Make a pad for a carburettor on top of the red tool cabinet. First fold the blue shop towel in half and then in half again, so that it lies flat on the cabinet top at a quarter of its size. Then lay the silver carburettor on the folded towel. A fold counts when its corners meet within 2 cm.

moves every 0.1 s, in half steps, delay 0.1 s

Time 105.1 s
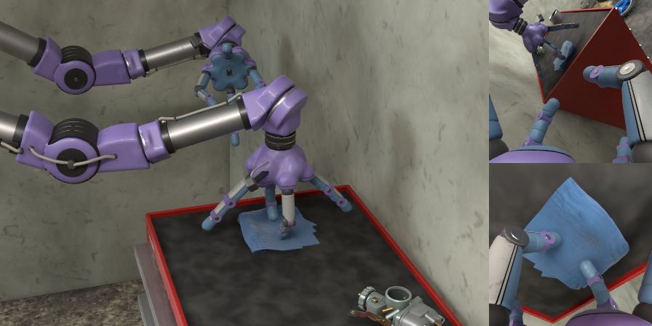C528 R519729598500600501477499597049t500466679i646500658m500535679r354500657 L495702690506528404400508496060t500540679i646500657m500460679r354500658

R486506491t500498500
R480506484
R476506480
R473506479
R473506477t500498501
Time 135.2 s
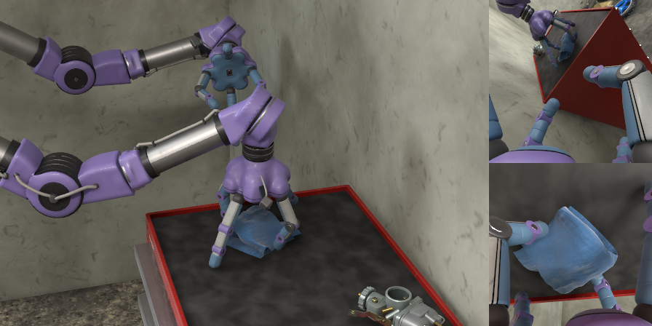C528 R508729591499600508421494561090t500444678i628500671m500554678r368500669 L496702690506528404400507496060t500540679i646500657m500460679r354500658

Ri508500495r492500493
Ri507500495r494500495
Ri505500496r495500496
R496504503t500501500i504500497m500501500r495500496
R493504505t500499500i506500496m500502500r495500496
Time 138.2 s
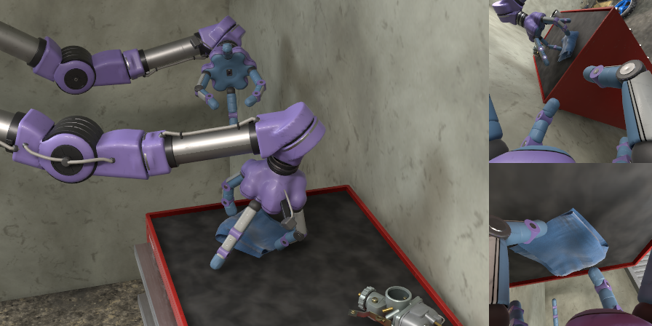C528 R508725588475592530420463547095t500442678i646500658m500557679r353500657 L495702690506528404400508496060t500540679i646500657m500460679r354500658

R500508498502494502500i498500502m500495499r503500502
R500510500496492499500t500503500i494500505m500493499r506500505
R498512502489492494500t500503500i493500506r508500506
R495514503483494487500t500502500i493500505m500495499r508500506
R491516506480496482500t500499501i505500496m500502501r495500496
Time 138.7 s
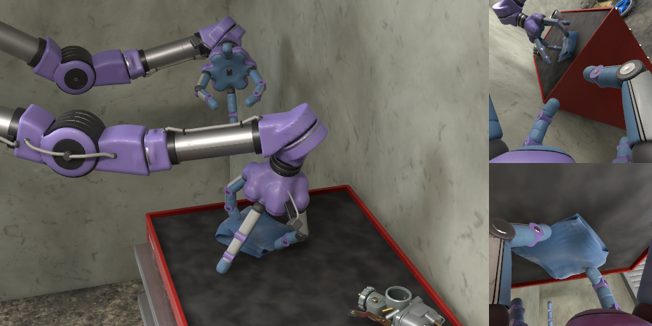C528 R509726587477594525416468544079t500450678i640500663m500549678r360500662 L496702690506528404400507496060t500540679i646500657m500460679r354500658

R489516506479496478500r493500495
R489516506479498478500t500497502r493500494
R493512504487500486500t500496502r498500498
hold
Rt500496501m500502500
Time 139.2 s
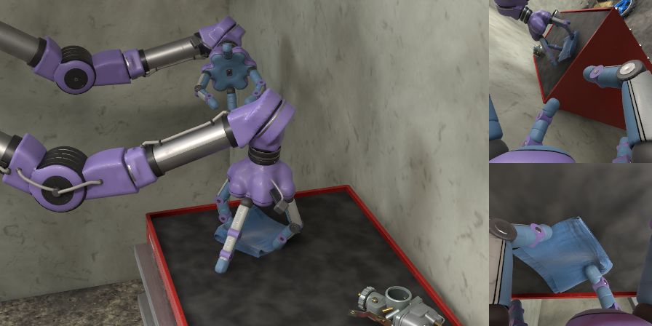C528 R508729588493599509412490545080t500450679i645500658m500550679r355500658 L495702690506528404400508496060t500540679i646500657m500460679r354500658

hold
hold
R500500500496500491500t500493501m500504500
R500494500490498480500t500490501m500507500
R500490502490496480500m500507500
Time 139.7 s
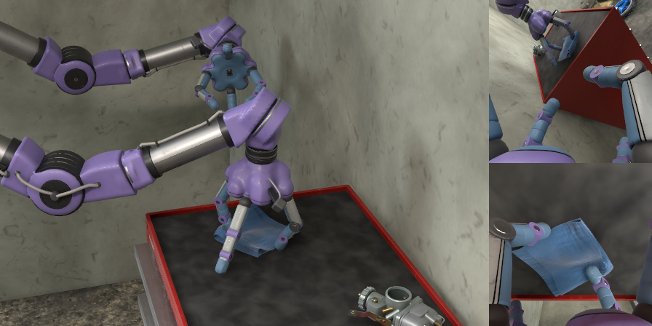C528 R508729588498600507411495545087t500445679i645500658m500552678r354500658 L496702690506528404400507496060t500540679i646500657m500460679r354500658

R503492504491496485500t500497499m500508500
R505496505494490491500t500501499m500506500
R505496507495484493500t500500499m500507500
R508496509495478495500t500499500m500505501
R508498511495474497500t500497500m500506500
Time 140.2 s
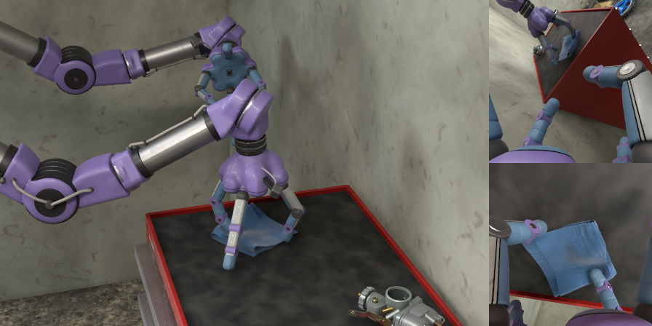C528 R509727589509600501406508534102t500441679i645500659m500563679r354500658 L496702690506528404400507496060t500540679i646500657m500460679r354500658

R509498513496472499500
R509500513496474501500t500496500m500505500
R507502515496472503500
R507502515499470504500t500497500m501503500
R507502517499470506500t500498500m501502500
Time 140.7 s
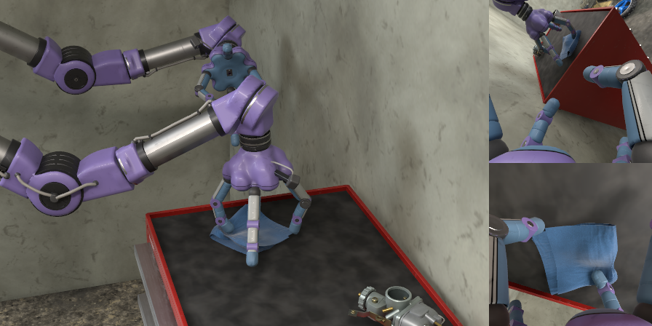C528 R511727592508600500401508512111t500437679i645500659m500567679r354500658 L496702690506528404400507496060t500540679i646500657m500460679r354500658

R507504515500474508500
R504508511498480513500m500498500
R504512507499486516500m499497500
R503508505499492515500
R502504502500496510500m500498500
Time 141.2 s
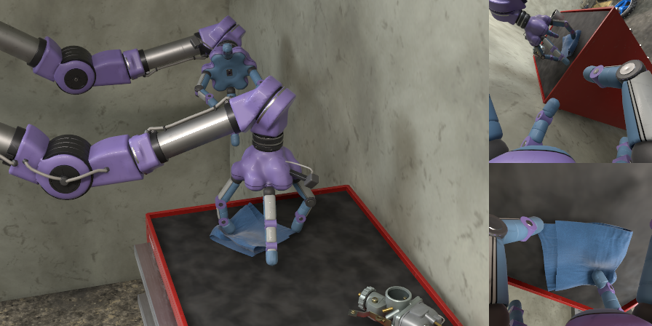C528 R512729595496600500400496493112t500435679i645500659m500567679r354500658 L496702690506528404400507496060t500540679i646500657m500460679r354500658

R500502500499500504500
hold
hold
hold
R502484500499498506500
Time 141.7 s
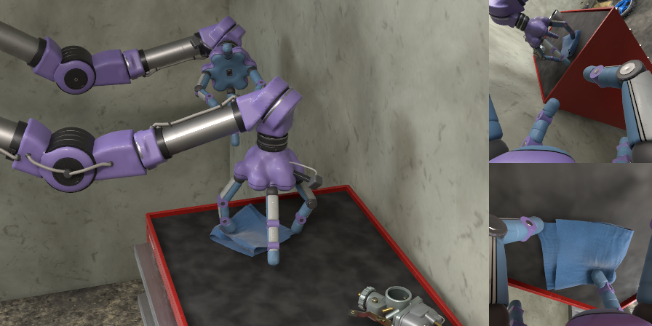C528 R512729595494600499401494492111t500435679i645500659m500566679r354500658 L496702690506528404400507496060t500540679i646500657m500460679r354500658

R502468498500494510500m500499500
R503466493500484508500t500504500i499500501m500494500r503500502
R502476489499476504500i496500504r507500506
R505484487500468500500t500500501i501500499m500499500r499500499
R505488485500464498500t500501500m500499500r497500498
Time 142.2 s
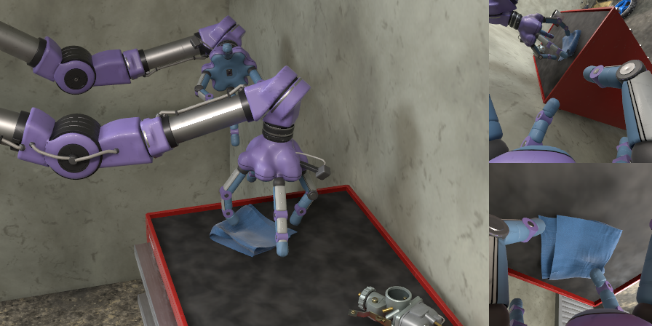C528 R513723594489599497403488479103t500438679i643500660m500561679r358500661 L496702690506528404400507496060t500540679i646500657m500460679r354500658

R505496483500464498500
R505500483500466500500t500499500m500502500
R505502483502466500500t500496500m500504500
R503500483502468498500t500494500m500506500
R502502481502468498500t500494500m500506500
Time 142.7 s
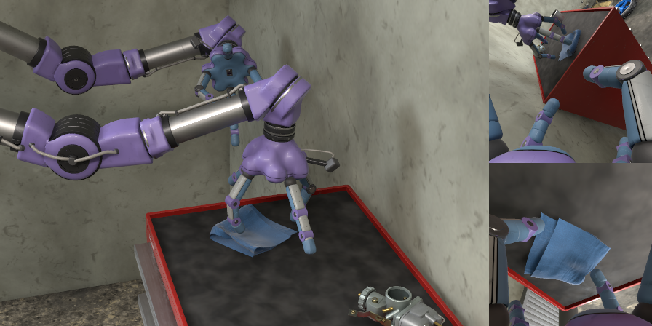C528 R514722589491599495415490449109t500436679i646500658m500564679r354500658 L496702690506528404400507496060t500540679i646500657m500460679r354500658

R505504483502470498500
R504502489500480498500
hold
hold
R500502500
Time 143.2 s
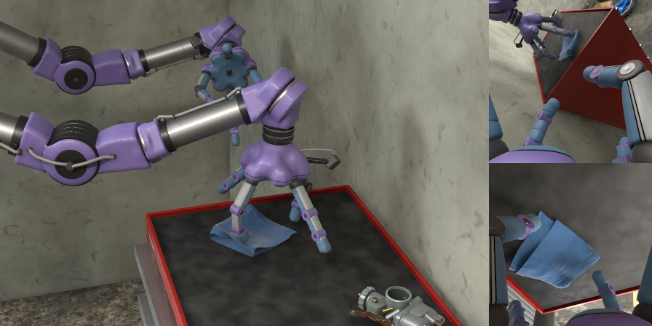C528 R515722587494600494425491435118t500431679i646500658m500569679r354500658 L496702690506528404400507496060t500540679i646500657m500460679r354500658

hold
R500506500t500497500m500504500
R498516500497502505500
R496522501495502507500m500503500
R498522502495502505500
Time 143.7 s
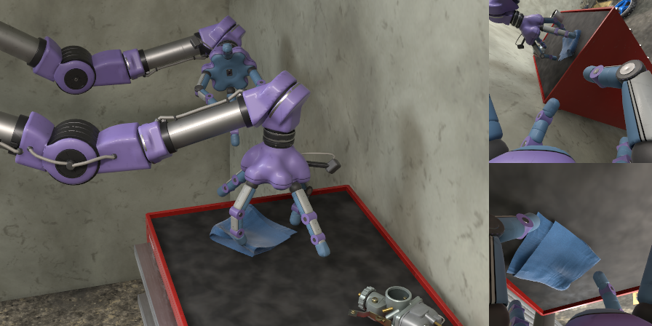C528 R514725586491599493424489435123t500428679i646500658m500572679r354500658 L496702690506528404400508496060t500540679i646500657m500460679r354500658

R502516500496500503500
R502510500496500503500
R502504502t500502500i499500501m500496500
R503504504498502502500t500505500i496500504m500493500r504500503
R505504503t500501500i500499500m500498500r500500499
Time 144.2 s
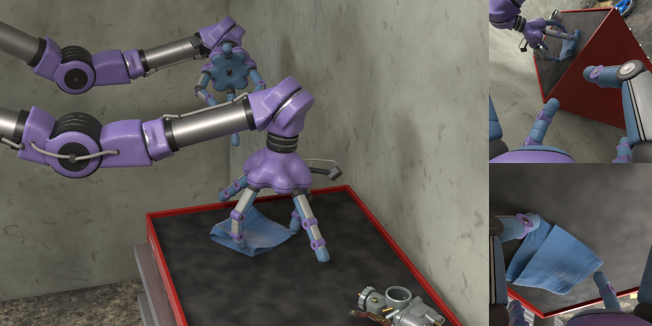C528 R515727587489599490424485436121t500429679i646500658m500570679r354500658 L495702690506528404400508496060t500540679i646500657m500460679r354500658

R503504504t500505500i498500501m500494500r501500501
R503504504t500505500i497500503m500494500r507500506
R503504504t500505500i495500504r508500506
R503504504t500505499i496500503m500494499r508500506
R503504504500502500500t500505499m500494499r506500505
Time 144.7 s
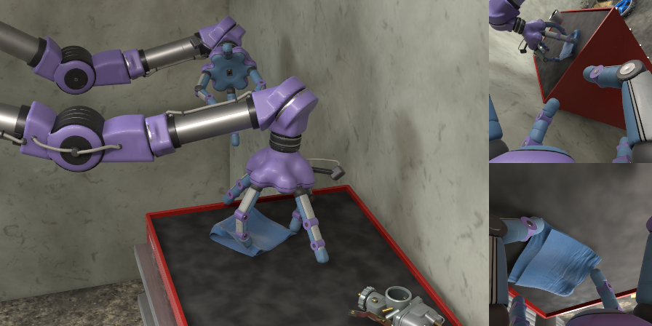C528 R516727588488599490424485437106t500436679i639500664m500562679r363500665 L496702690506528404400507496060t500540679i646500657m500460679r354500658

R503504504t500505500i495500503m500494499r508500505
R503504504502502498500t500504500i495500504r507500504
R502504502t500504500i494500504m500496500r500500499
Rt500504500m500496500
R500502500t500502500i501500499m500498500r490500493
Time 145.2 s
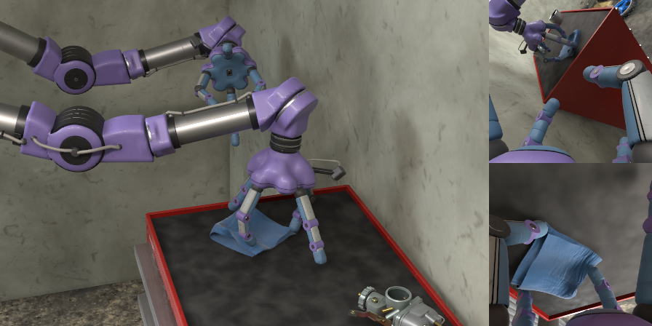C528 R517728589489599491423486438092t500443678i630500670m500555678r373500672 L496702690506528404400507496060t500540679i646500657m500460679r354500658

Ri501500499r490500493
Rt500501501i503500498m500500501r490500493
Ri504500497m500501501r491500493
R500502500500500500500t500500501i506500496r493500494
R500498498505498495500t500501500i506500495r495500496
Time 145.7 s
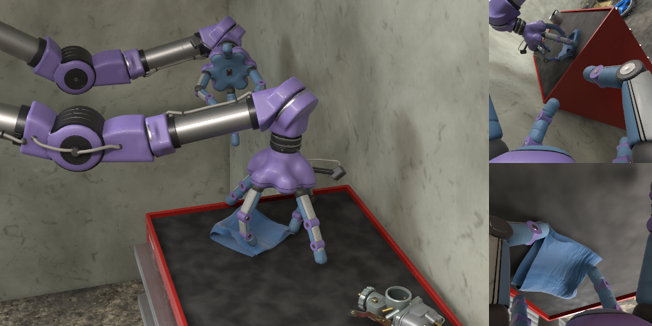C528 R517728589490599491423487438091t500445679i634500667m500555679r362500664 L496702690506528404400507496060t500540679i646500657m500460679r354500658

R498494498510498488500i505500496
R498492498511500485500t500499500i505500496m500501500r497500498
R500492502512500487500t500494500i506500495m500505500r497500497
R505492505510498490500t500492500i506500495m500507500r497500497
R505494505508498490500r496500496
